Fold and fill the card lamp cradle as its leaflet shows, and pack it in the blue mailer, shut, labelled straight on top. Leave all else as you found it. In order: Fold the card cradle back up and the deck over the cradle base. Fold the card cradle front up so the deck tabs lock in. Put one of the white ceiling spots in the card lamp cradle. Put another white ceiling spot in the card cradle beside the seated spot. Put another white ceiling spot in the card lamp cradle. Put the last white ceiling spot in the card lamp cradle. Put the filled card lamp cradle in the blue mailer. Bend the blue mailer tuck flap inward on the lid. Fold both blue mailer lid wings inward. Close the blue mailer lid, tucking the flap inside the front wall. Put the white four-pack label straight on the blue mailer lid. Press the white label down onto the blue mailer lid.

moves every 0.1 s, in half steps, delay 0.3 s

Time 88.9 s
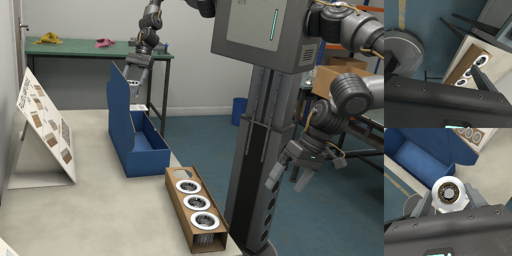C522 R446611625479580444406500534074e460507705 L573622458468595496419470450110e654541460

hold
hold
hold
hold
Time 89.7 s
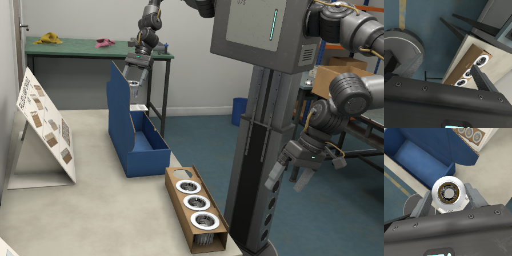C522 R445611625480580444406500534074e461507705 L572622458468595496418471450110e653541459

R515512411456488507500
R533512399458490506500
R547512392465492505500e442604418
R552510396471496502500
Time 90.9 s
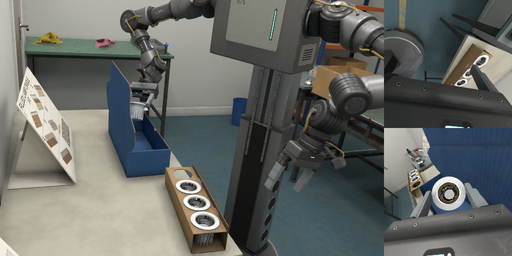C522 R459616572487525404402508516073e439556670 L572622458468595496418471450110e653541459

R552496400504506500500
R553494399507506499500e524566399
R553494399512506498500e527558392
R553494399516508498500e534554386
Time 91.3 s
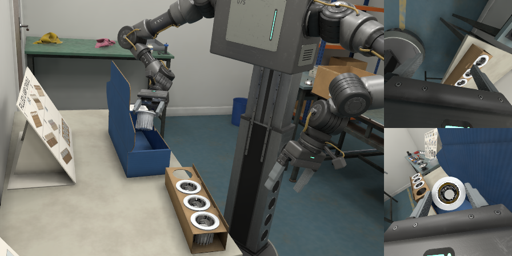C522 R470616552484524404402508518073e440571654 L572622458468595496418471450110e653541459

R552496400522508499500e543548381
R553498403528510497500e548542375
R551502407532510496500e550528371
R553508414535508494500e546512374
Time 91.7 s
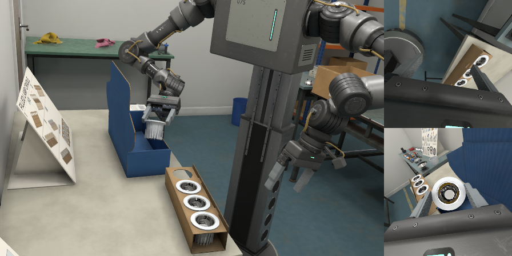C522 R481615532480531407403507523073e446583633 L572622458468595496418471450110e653541459

R545512432534506493494e535502404
R537514451531506494500e537512446
R528514466527504494500e551534487
R529518473527502494500e580558506
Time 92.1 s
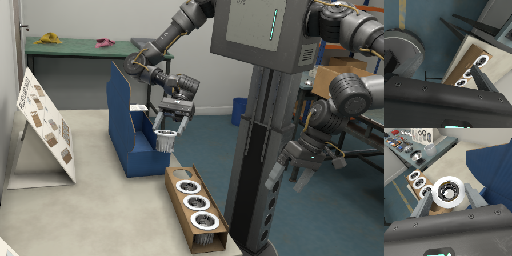C522 R492616512476550417405504530072e456589607 L572622458468595496418471450110e653541459

R539532476534502491500
R547544477540500489500
R536534483530500491500
hold
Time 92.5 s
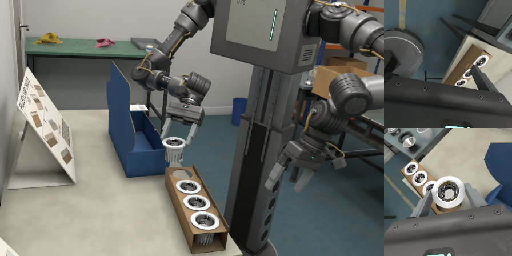C522 R498619504476567430406501534072e467595600 L572622458468595496418471450110e653541459

R498500499
hold
hold
hold
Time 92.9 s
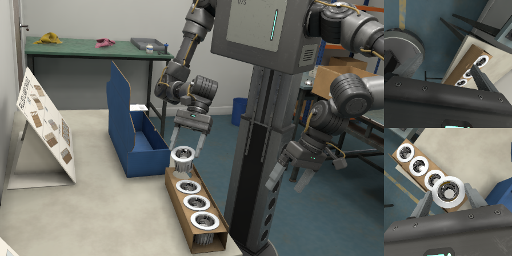C522 R505625500479581445406499534072e487605598 L573623458468595496418471450110e653541459

hold
R503500499
hold
R500498500
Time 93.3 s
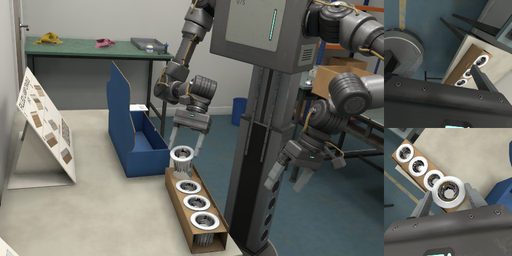C522 R505625500480581445406500534072e487604598 L572622458468595496418471450110e653541459

hold
hold
hold
R503508503488500503500
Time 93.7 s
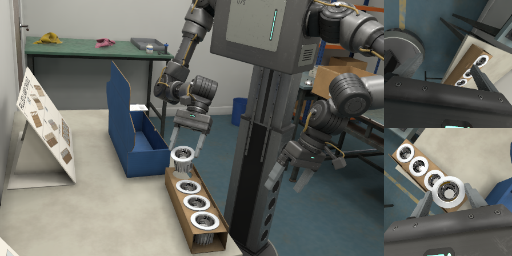C522 R505625500479581445406500534072e487604597 L572622458468595496418471450110e653541459

R504518506477500507500
R502534510477500507500
R502544510483500504500
R505552509
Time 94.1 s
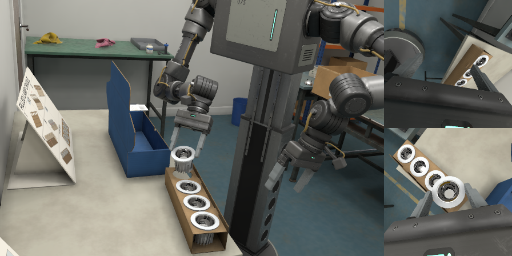C522 R506625500479579443406500534072e485604598 L572623458468595496418471450110e653541459

R506554507497500501500
R505548504
R503538503
R499520502
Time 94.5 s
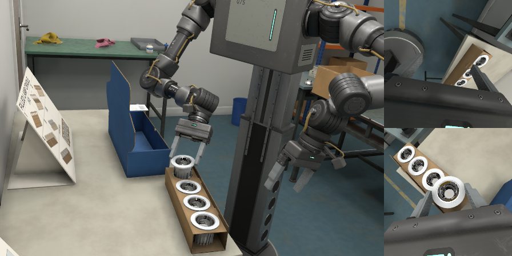C522 R506634502476570433406501535072e474599598 L572622458468595496418471450110e653541459

hold
hold
hold
R501504503
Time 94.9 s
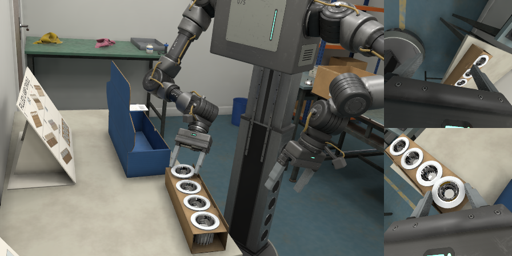C522 R507641502476570433406501535072e476601600 L572622458468595496418471450110e653541459

R501506503501498503511
R499508502
hold
R500504500502500501500
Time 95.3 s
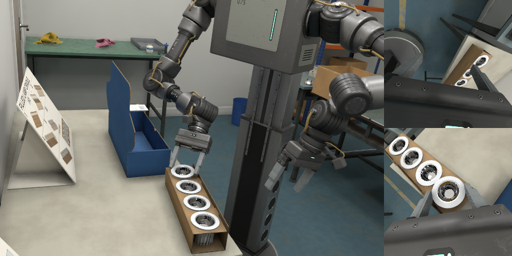C522 R507641502476570433406501535072e476601601 L572622458468595496418471450110e653541459

hold
hold
R500478500
R496454500501502498494
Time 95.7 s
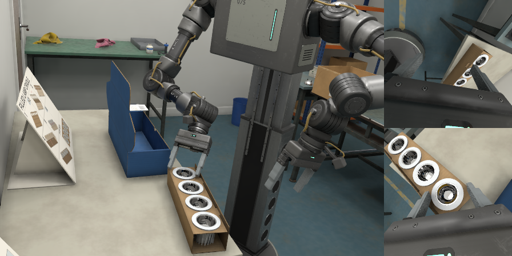C522 R507642502476570433406500534082e476601601 L572622458468595496418471450110e653541459

R475430498500512496500
R452426499500522491500
R431426498501526487494
R422434499501526487500
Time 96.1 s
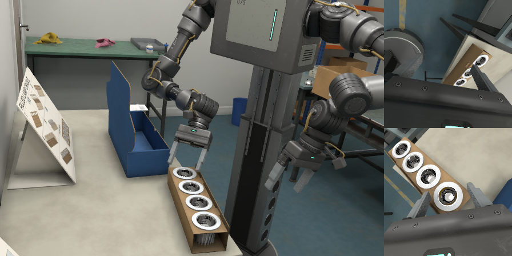C522 R506636502476570433406501535080e475600600 L572623458468595496418471450110e653541459

R418436499501528487494
R425438498498526488500
R451460496499518493494
R481484498
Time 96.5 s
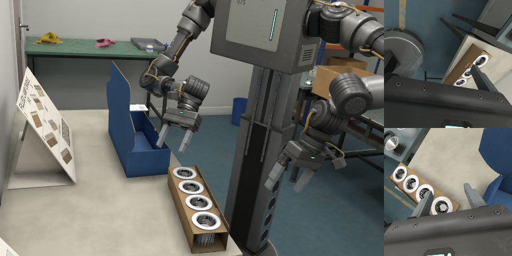C522 R492622502470573438414508551065e473599600 L572622458468595496418471450110e653541459

R496496500500502500494
hold
R500500500500500500494
hold
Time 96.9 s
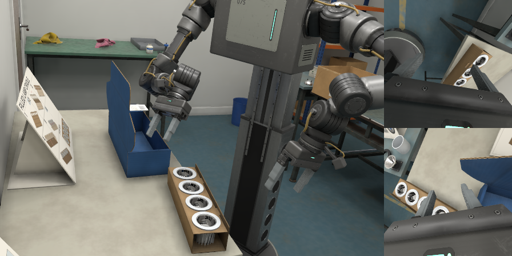C522 R484615502467574441421512560053e472598599 L572622458468595496418471450110e653541459

R500500500500500500494 B499500499
R500500500 B496500491
R500500500500500500494 B489500476
R500500504 L499498502 B482501458
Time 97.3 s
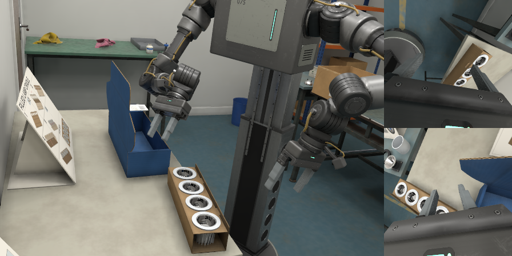C522 R484615502468574441421512560041e472598599 L572622458468595496418471450110e653541459

B476501441
R499496508 L498496506 B472502429
R498498504 L498498504 B469503421
R499500502 L497500501 B467503418
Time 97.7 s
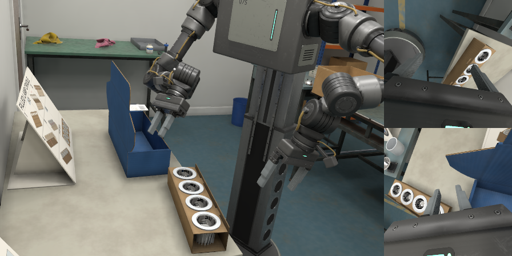C522 R481615512464575444425512565034e475598607 L566623462468595499415471456110e650541459

B467503422
B469503426
B474503435
B478503447
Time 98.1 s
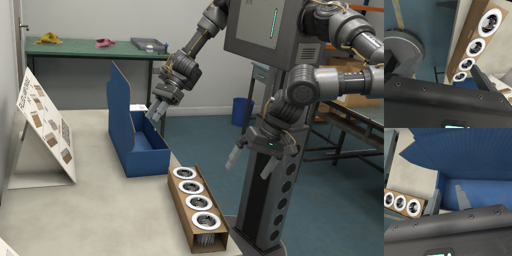C522 R475615543453574452440512579034e488598636 L548622477469595505408471474110e629541456

R497502497 L499502497 B484502464
B492502483
R501500494 L502502494
hold
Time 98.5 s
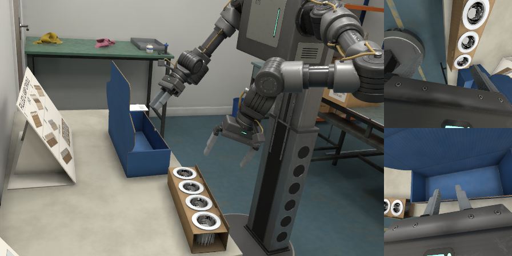C522 R475615570445574461455512588034e505598661 L535622492470595510405471491110e609541457

hold
hold
hold
hold
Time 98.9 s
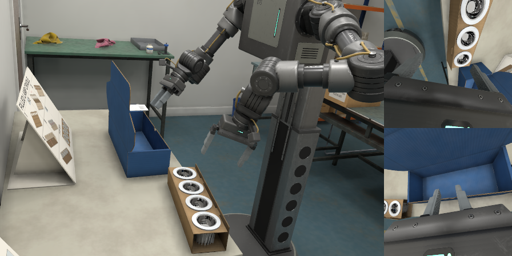C522 R475615572445574463456512589034e508598664 L534623493470595511405471492110e607541458

hold
L500500500
hold
R500500500
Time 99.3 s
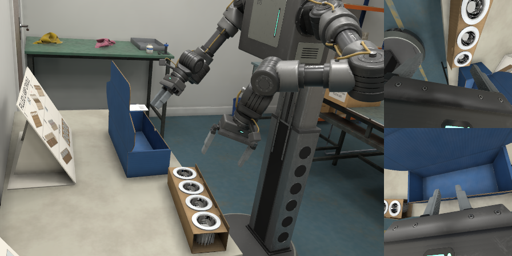C522 R475615572445574462456512589034e508598664 L534622493470595511405471492110e607541458

B500500500
R500498500501498503500
R494492493503492508500
R487480484505482518500
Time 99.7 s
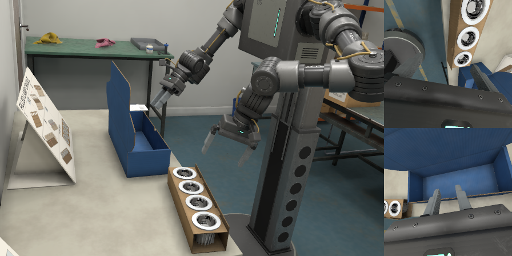C522 R475615572445574462456512589034e508598664 L534622493470595511405471492110e607541458

R482466472511468531500
R476450461518454545500
R473438451525442559500e452460501
R479432443531432570500e447452501
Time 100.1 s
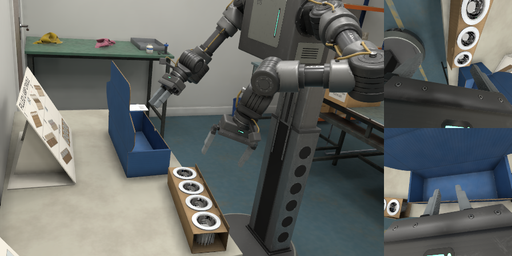C522 R473612570442571460448506585034e506597664 L534622493470595511405471492110e607541458

R486428437537422581500e439442504
R496430435544416589500e432430510
R507438440549412598500e430420511
R519450447555408605500e430406515
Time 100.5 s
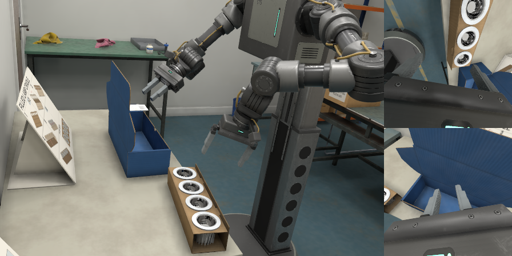C522 R469600559435552445424463554034e496589663 L534622493470595511405471492110e607541458

R524470465560406609500e433398519
R525490483563404610500
R521512507564404609500
R512528533566406605500
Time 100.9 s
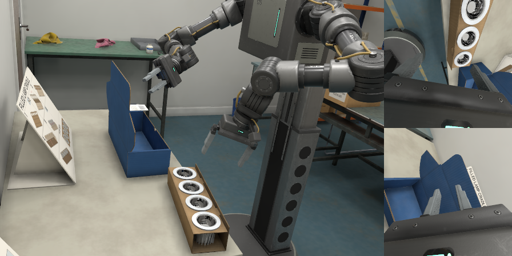C522 R470588547447534422457410489034e483573665 L534622493470595511405471492110e607541458

R500540561566408599500e460374533
R487546584565410587500e469372532
R477544603561414575500e479380532
R468538619557422564500e489392535
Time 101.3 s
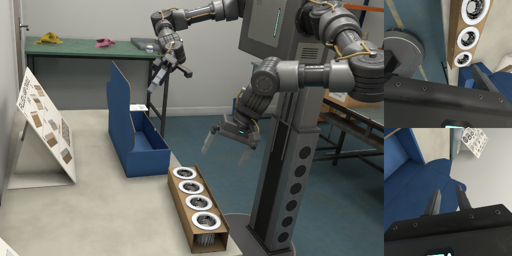C522 R474591550475543413548427451034e471551670 L534622493470595511405471492110e607541458

R463528630553428554500
R463518630550436541500
R465508625544444530500
R471500612537454520500e507430523
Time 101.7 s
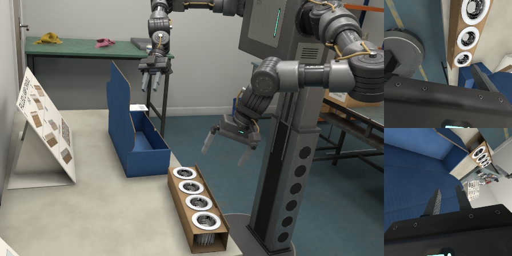C522 R469599571493568427595483475034e467527677 L534622493470595511405471492110e607541458

R478496595529462515500e508442521
R484494578524472510500e508452517
R489494556517480505500
R493496532510488502500
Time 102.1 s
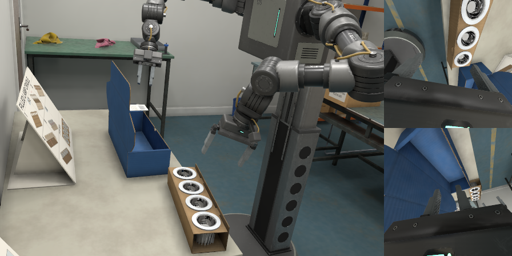C522 R462600595501585448599505510034e467512685 L534622493470595511405471492110e607541458

R496498514
hold
hold
hold
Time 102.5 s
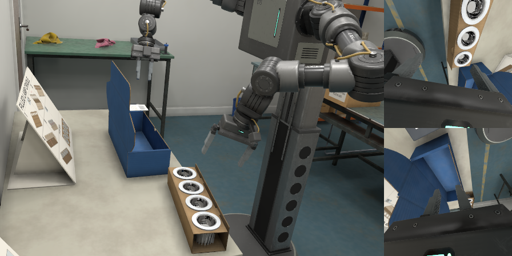C522 R460599605504590456597508524034e469505687 L534622493470595511405471492110e607541458

hold
hold
R499500502
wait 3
R464494513512492498500e498492480 L475510476503496493500
R427486527522484494500e496486459 L450520454506490485500
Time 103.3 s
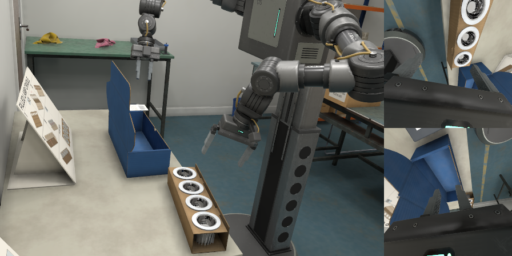C522 R460599605504590457597507524034e469504688 L534622493470595511405471492110e607541458

R404480530527480494500e496482439 L436526442506484481500
R398482530526480496500e494494428 L435532439501480478500
R399486532522482501500e496498420 L442540438487480475500
R402496534520486504500e497510422 L454542445473482471500
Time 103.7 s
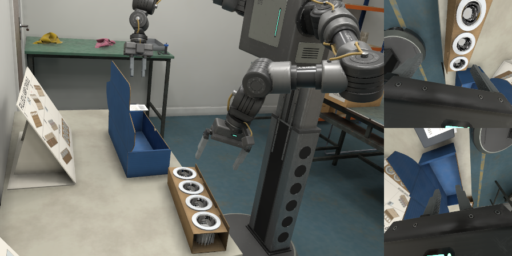C522 R451597608508594466595503531034e469503684 L528625487475596512404477487110e602542458

R406520531516498509500e497532427 L473528466476488479500e414504528
R414540522511508509500e495554437 L489510486
R444534513506510507500
hold
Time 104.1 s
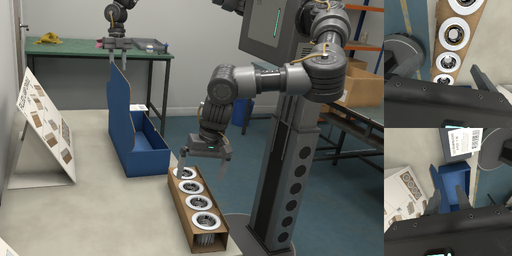C522 R431596614511598481591498541034e468503670 L517633476492600501403492476110e582546463

L504502500
hold
R499502502
L500510500
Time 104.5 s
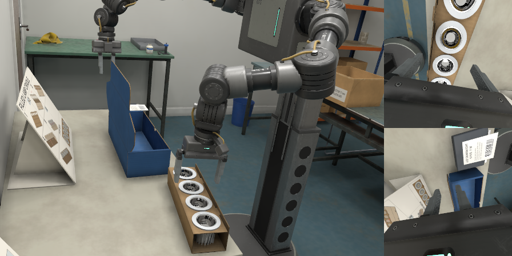C522 R421601616507598484593500537034e467510661 L517633475494600499403494475110e577545465

L503532497499498497500
L506552496
L504560495
L501558498
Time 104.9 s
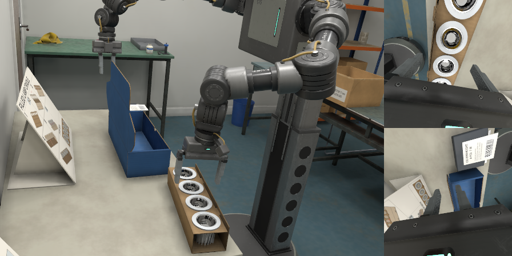C522 R421601617506598484593500537034e467510661 L517635475494600498403493475110e577546465

L500550500
L499534502
L499516502
hold
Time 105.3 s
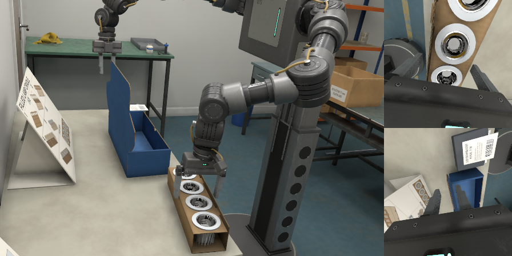C522 R421601616506598484593500537034e467510661 L518646474495600498404495474110e576551467

hold
L501498498500500500494
hold
L500500500
hold
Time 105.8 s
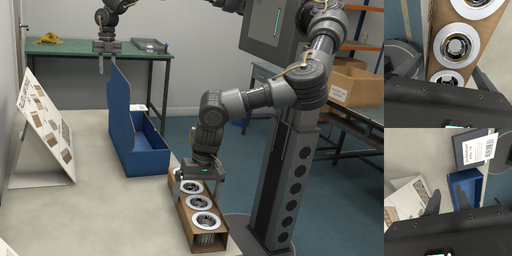C522 R421601617506598484593500537034e467510661 L517650474495600498404494474110e575554469

L502500501500500500494
hold
L502500501500500500494
hold
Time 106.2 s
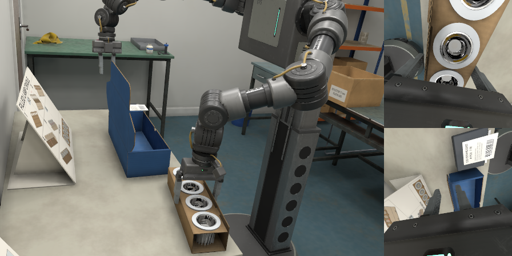C522 R421601617506598484593500537034e467510661 L517650474495600498404494474099e575554469

L500500500500500500494
hold
L500500500500500500494
hold
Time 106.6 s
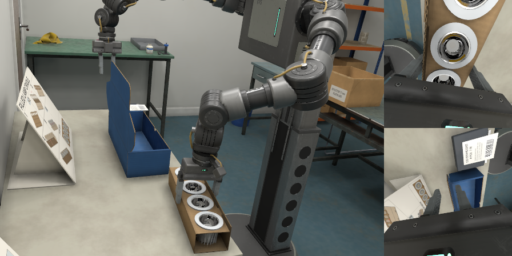C522 R421601617506598484593500537034e467510661 L517650474495600498404494474094e575554469

hold
L498474504
L495448507
L491422511
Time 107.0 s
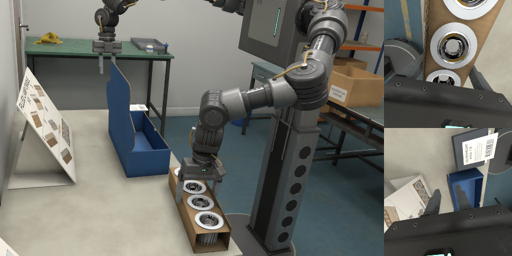C522 R421601617506598484593500537034e467510661 L518650474495600498404494474093e575554469

L489410519e494450484
L484402528e482432486
L477410538500500500504e468422493
L466428557e449422506
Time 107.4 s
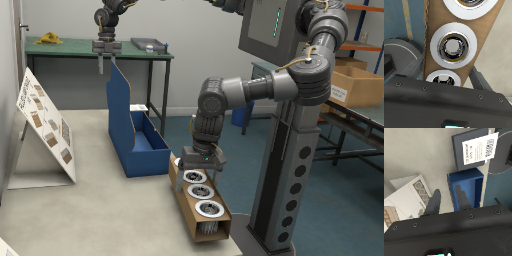C522 R421601616506598484593500537034e467510661 L516639476494600498404494474093e576550467

L457446575e432430521
L448466589e421452536
L444482593e418482547
L441492601e417488555
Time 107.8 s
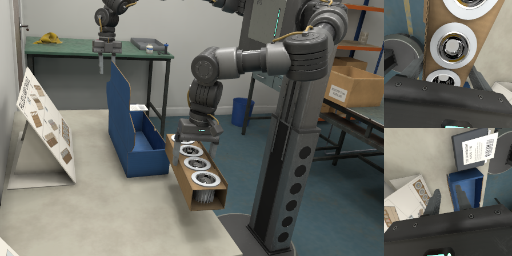C522 R421601616506598484593500537034e467510661 L511623485494600498404494474092e570536466

L442498599e416484562
L442498597e421490566
L442498599e425500572
L442496599
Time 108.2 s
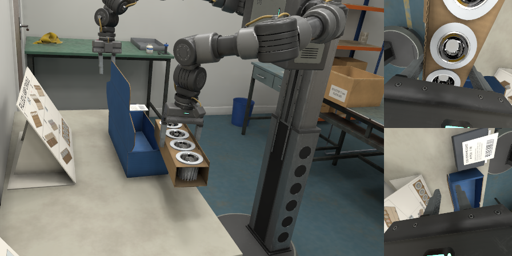C522 R421601617506598484593500537034e467510661 L500620504495600498404494474092e553530474

L441498601
L442498599
L442498599
L442498599
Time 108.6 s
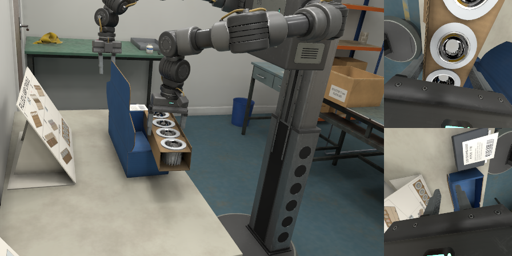C522 R421601616506598484593500537034e467510661 L488620523495600498404494474092e538529489

L444498600
L444496598
L446496594502498501500e460490611
L450498585500488500500e469486615
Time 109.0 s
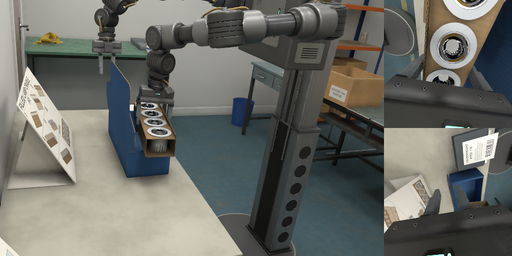C522 R421601617506598484593500537034e467510661 L476620543495600498404495474092e525531508

L457496569499478502500e478494602
L475496542499482502500e491502561
L494498515e498502519
Le500498500
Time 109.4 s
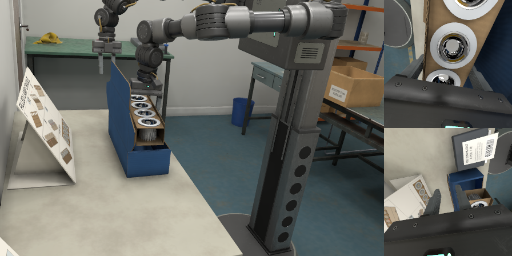C522 R421601617506598484593500537034e467510661 L465620561495600498405495469092e517530530

L502498496
hold
hold
R501516498 L499524502
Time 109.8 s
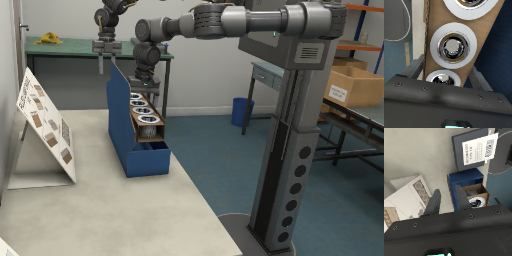C522 R421601617506598484593500537034e467510661 L463620565495600497407494464092e516530539

R501532494 L499552497
R502540490 L498570495
R500536491 L494568493
R502534494 L495566496
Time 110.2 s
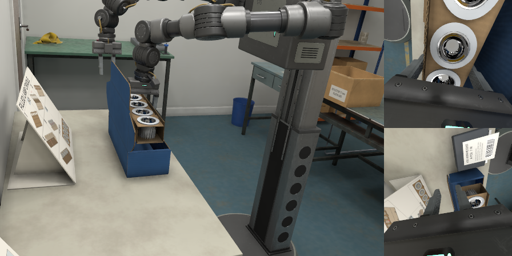C522 R421603616506598484593500537034e467511661 L463623565495600497407494464092e516531539

R503532497 L498564499
R503520497 L498562499
L497558497e518552564
L497544497e518544560
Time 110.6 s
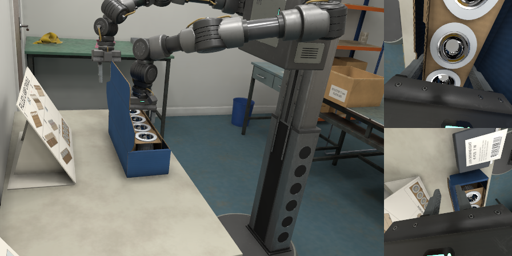C522 R421611615507598484593500537034e467516658 L462638564495600498407494464092e517541546

L498526499e514530543
L497510501e507514523
hold
hold
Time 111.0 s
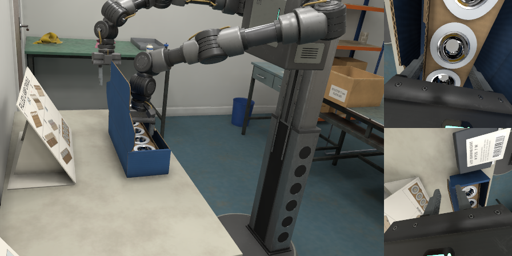C522 R422612614506598484593500537034e467518657 L461649563495600498407494464092e520552557

R498502499500500500494 L500508500500500500510
L500508500500500500507
hold
R500500500500500500494 L500506500
